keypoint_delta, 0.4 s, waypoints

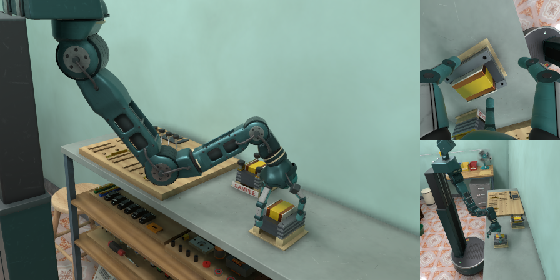R 206 579 964, 0 100 0, -97 0 22, 118, tips 0 -69 153, 58 33 154, -57 33 154. Base. Camera 665, 2 36 93, 100 -5 0

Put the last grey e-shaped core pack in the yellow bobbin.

R500522499509501499489501504t500497499i505503499m495503499 B500500500
